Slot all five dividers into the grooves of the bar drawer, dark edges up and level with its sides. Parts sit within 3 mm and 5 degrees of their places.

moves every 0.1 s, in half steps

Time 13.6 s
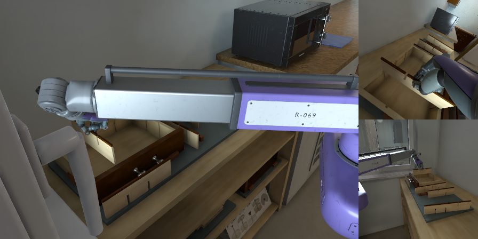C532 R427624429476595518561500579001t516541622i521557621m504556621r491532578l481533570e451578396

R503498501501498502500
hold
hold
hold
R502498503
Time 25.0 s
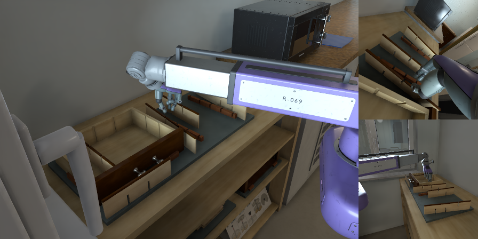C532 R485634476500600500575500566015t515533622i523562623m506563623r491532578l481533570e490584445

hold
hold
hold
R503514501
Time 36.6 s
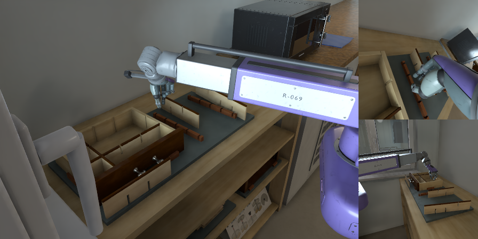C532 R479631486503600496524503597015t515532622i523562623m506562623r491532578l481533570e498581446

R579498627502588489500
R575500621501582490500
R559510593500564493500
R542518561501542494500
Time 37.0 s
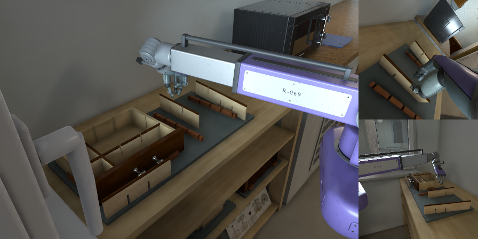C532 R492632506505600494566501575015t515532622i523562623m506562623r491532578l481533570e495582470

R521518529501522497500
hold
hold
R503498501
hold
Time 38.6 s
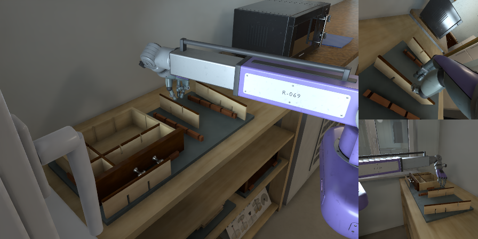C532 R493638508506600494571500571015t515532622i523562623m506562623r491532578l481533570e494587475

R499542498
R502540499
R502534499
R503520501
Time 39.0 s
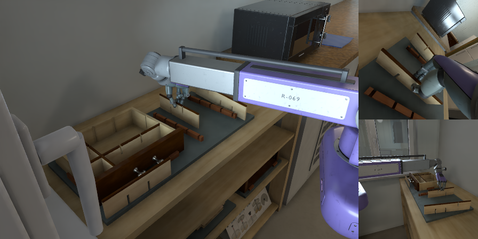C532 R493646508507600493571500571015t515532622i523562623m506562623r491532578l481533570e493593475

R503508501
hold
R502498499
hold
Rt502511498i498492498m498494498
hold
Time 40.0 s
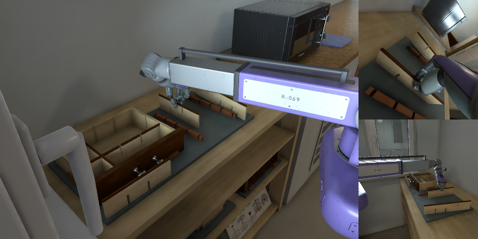C532 R493646508507600493571500571002t516539622i521556621m504556622r491532578l481533570e493594475

Rt501515494m500495498
Rt501516494m501494498
Rt501517493m501493497
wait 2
R502478499
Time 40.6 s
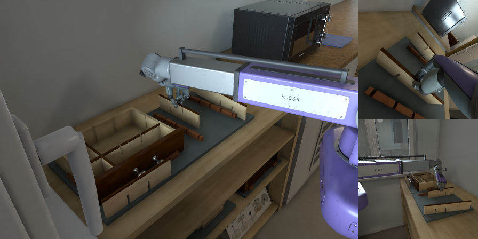C532 R493646508507600493571500571001t516540622i521556621m504556622r491532578l481533570e493594475

R502454499
R503424501
R503408501
R501400497500496500500
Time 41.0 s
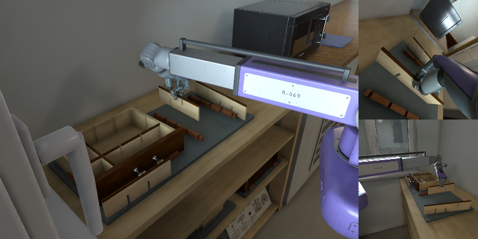C532 R493635508507600493571500571001t516540622i521556621m504556622r491532578l481533570e493585475

R495402492500488500500
R481430474500464500500
R466462455501438502500
R455488441499418503500
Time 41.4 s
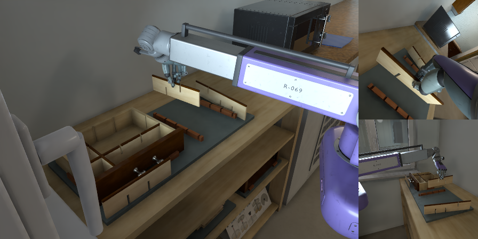C532 R490621505507600494560500580001t516540622i521556621m504556622r491532578l481533570e495573468

R450496437499412503500
R450498437498410501500
R450498437498410501500
R449498435497410502500
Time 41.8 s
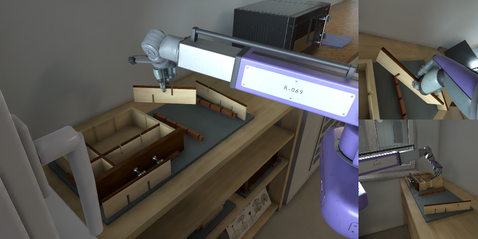C532 R480620492509600499500502600001t516540622i521556621m504556622r491532578l481533570e501572453

R450500437497410502500
R450500437497410502500
R450500437497410502500
R450498437497410502500
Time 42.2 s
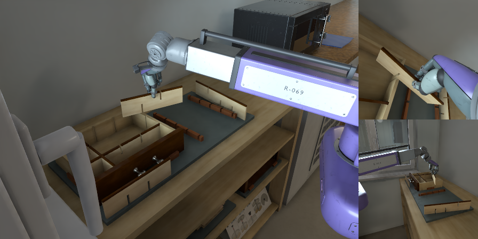C532 R470621480509600502444504583001t516540622i521556621m504556622r491532578l481533570e506572447

R450498437497410502500
R451498439496410500500
R451500439496410500500
R451500439496410500500
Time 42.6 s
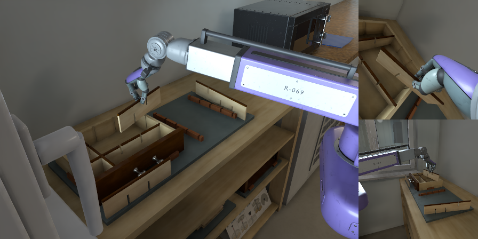C532 R460620468508600505408505538001t516540622i521556621m504556622r491532578l481533570e506572447

R450500437496410500500
R448498438496410498500
R448498438496410498500
R448500438496410498500
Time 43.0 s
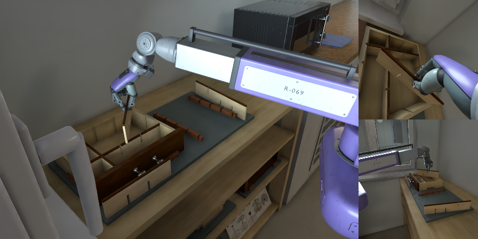C532 R450620456506599508402507480001t516540622i521556621m504556622r491532578l481533570e496571450

R451500439497412499500
R455500445497418499500
R461500451499428498500
R473510465498448497500
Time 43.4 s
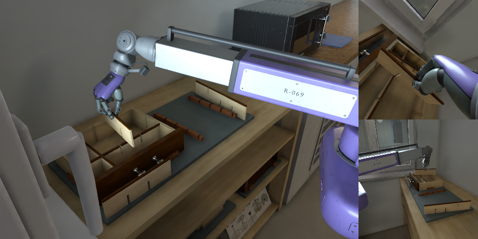C532 R441621446502599510426508433001t516540622i521556621m504556622r491532578l481533570e482571452

R483520478499468498500
R494516490497484499500
R501506497
hold
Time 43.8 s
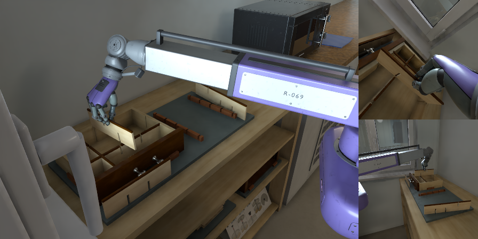C532 R439624443501600510438508422001t516540622i521556621m504556622r491532578l481533570e476573452

hold
hold
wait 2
R503500501499502503500
R503500501500504504500
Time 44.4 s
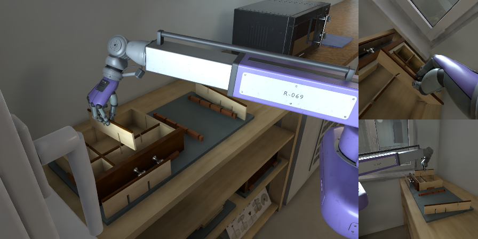C532 R439624443501600509437508423001t516540622i521556621m504556622r491532578l481533570e476574452

R503502501502504506500
R503502501502504506500
R503504501500502507500
R503502501499502506500
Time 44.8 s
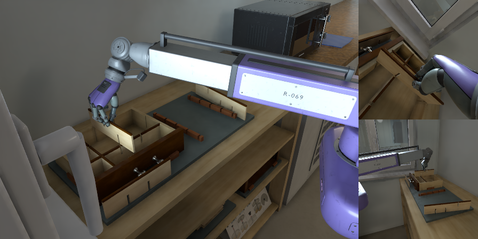C532 R439625443496599510435505424001t516540622i521556621m504556622r491532578l481533570e479575451

R503500501500502504500
hold
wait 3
R503498501
R503502501
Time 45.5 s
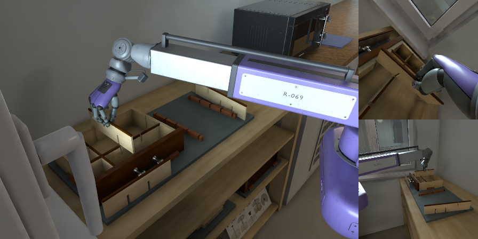C532 R439625443495599510434504425001t516540622i521556621m504556622r491532578l481533570e480575451

R503514501
R503524501
R503520501
hold
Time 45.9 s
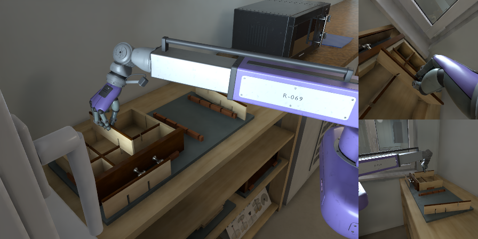C532 R439629443495599510434504425001t516540622i521556621m504556622r491532578l481533570e480579451

hold
hold
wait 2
R503514501
R503532501500498500500
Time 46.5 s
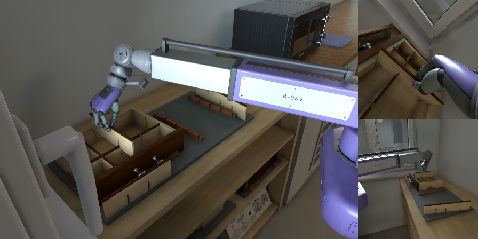C532 R439631443495599510434504425001t516540622i521556621m504556622r491532578l481533570e480579451

R503544501
R501544502
R503544501
R503542501
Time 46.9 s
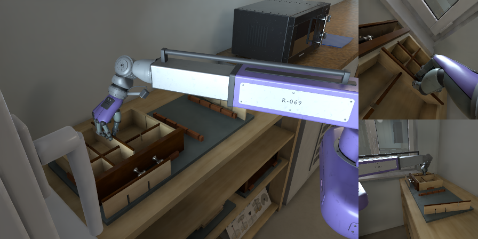C532 R439640443496599510435505424001t516540622i521556621m504556622r491532578l481533570e479587451

R503532501
R503522501
R503510501
hold
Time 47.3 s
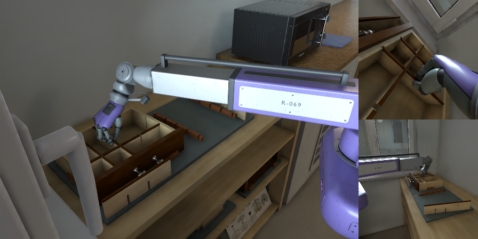C532 R439644443495599510435504424001t516540622i521556621m504556622r491532578l481533570e480592451

hold
R503498501t499503499i500495499m500495498
Rt500501499i500498499m500498499
R503496501t500500499i500501500m500501500
Rt500501500
Rt500501500i500501500m500501500
R503494501t500499500i500501500m500501500
Rt500497500i499503501m500503500
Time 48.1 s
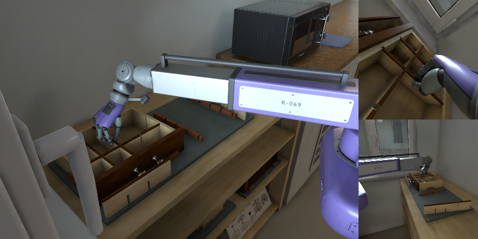C532 R439644443495599510435505424005t516538623i522559622m504558622r491532578l481533570e480591451

R503490501t500495500i499505501m500504500
R503474501i500504500
R503454501t500496499i502502500m501502500
R503436501m502501500
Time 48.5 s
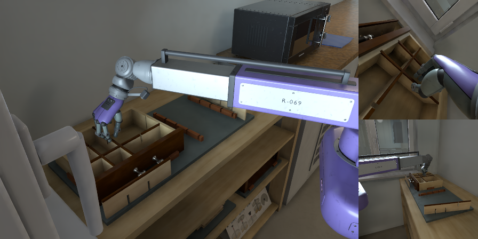C532 R439638443495599510435505424014t515533622i522563622m504562622r491532578l481533570e480588451

R503434501
R503452501i501500500
hold
Rt500501500
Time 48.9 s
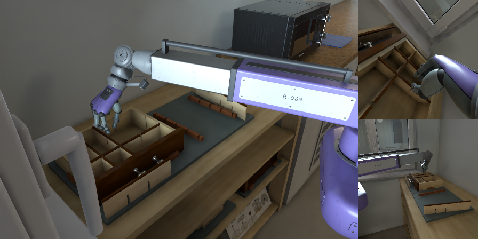C532 R439631443495599510435505424015t515532622i523563622m506562622r491532578l481533570e480580451

R500498500
hold
hold
R524498518500502500500
R546498539
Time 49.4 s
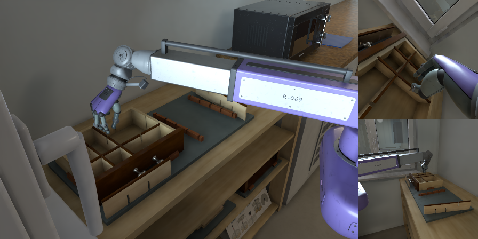C532 R439631444496599510435505424014t516533622i523563622m506562622r491532578l481533570e480580452

R575498566501504502500
R593498583499504503500
R605498594499506503500
R609498596501506502500
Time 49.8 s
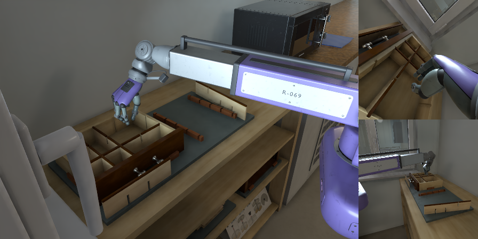C532 R453631456494599510433503426014t516533622i523563622m506562622r491532578l481533570e496581463

R609498596501504502500
R610498598501504502500
R610498598501504502500
R611500600503506501500
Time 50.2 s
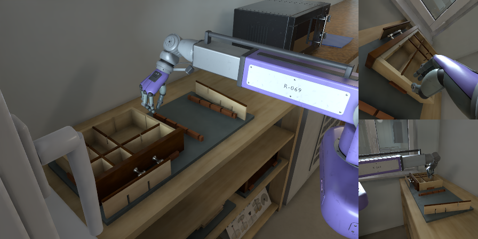C532 R473631474492599510430502428014t516533622i523563622m506562622r491532578l481533570e515581477

R609500596503506501500
R609498596501506502500
R609498596501506502500
R610498598
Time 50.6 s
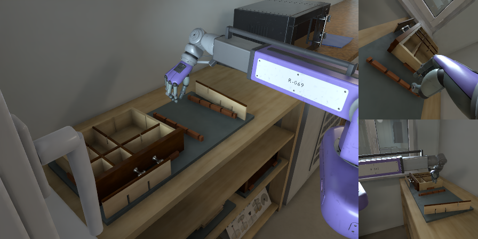C532 R496631495491599511427501431014t516533622i523563622m506562622r491532578l481533570e534581491

R608500597502504499500
R608500597503506501500
R608500597501506502500
R609498596501506502500
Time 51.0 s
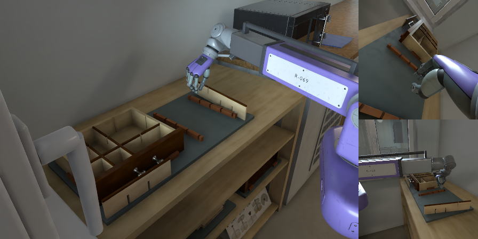C532 R516631513490599512425500434014t516533622i523563622m506562622r491532578l481533570e552582506

R606498596
R600500590503504501500
R578510569502504499500
R551520546502504499500
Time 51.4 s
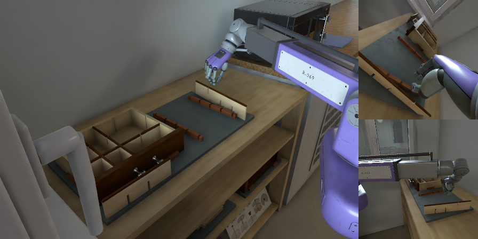C532 R533631528488598513424499436014t516533622i523563622m506562622r491532578l481533570e568582520

R523518521
hold
hold
R500498500500500500500
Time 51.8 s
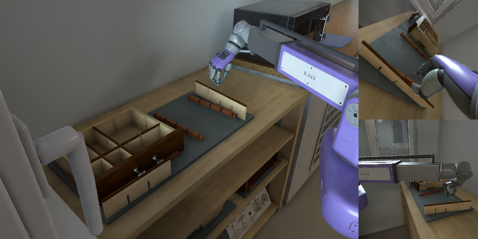C532 R537634532489599513423500437014t516533622i523563622m506562622r491532578l481533570e570584522

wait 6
R499500498
hold
hold
R501498497
hold
R501500497
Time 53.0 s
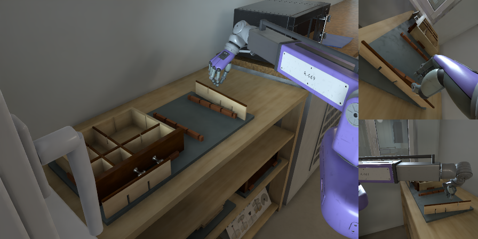C532 R537634532489599513423500437014t516533622i523563622m506562622r491532578l481533570e570584522

R499516498
R499534498
R499544498
R499544498
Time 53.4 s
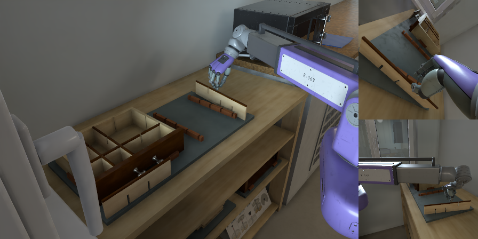C532 R537639532489599513423500436014t516533622i523563622m506562622r491532578l481533570e570589522

R500540500
R500534500
R502522499
hold
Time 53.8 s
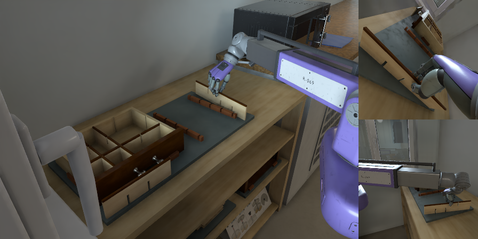C532 R537646532489599513423500437014t516533622i523563622m506562622r491532578l481533570e570595522

hold
hold
Rt501509499i498493498m499496499
hold
Rt501509499i498493498m499496499
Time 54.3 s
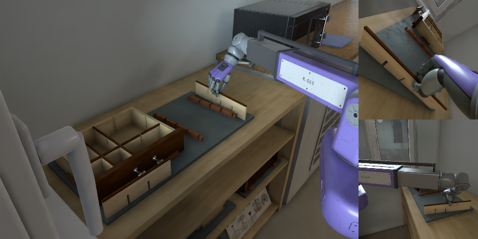C532 R537646532489599513423500437005t516539621i522558621m505559622r491532578l481533570e570595522

Rt500507499i499494498m499496499
Rt501510498m499496499
Rt501512497
Rt501514495m500496500
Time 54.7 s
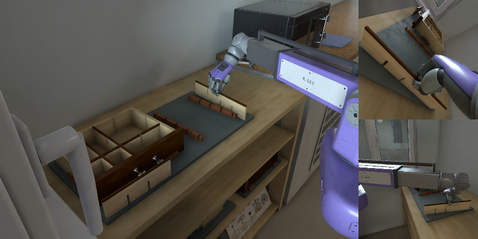C532 R537646532489599513423500437002t516541622i521558621m504557622r491532578l481533570e570595522

Rt501515494
Rt501514494
Rt500513494
hold
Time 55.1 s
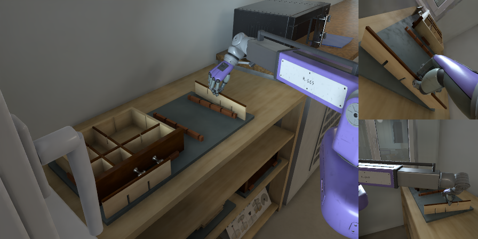C532 R537646532489599513423500437001t516542622i521559621m504558623r491532578l481533570e570595522

hold
R499480498
R499456498
R501428497
